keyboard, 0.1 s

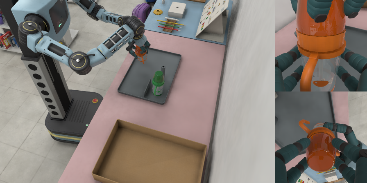R 3 861 1028, 10 92 39, -81 -15 56, 33, tips 20 -25 131, 19 25 131, -19 26 131, -19 -26 131. L 10 938 1064, 43 45 -78, -90 25 -35, 51, tips 19 33 131, 19 -34 131, -19 -33 131, -19 33 131. Base. Camera 1060, -1 77 64, 100 1 0

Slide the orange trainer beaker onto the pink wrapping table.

R> z8 thumb 0 -3 0 index 0 3 0 middle 0 3 0 ring 0 -3 0 L> x15
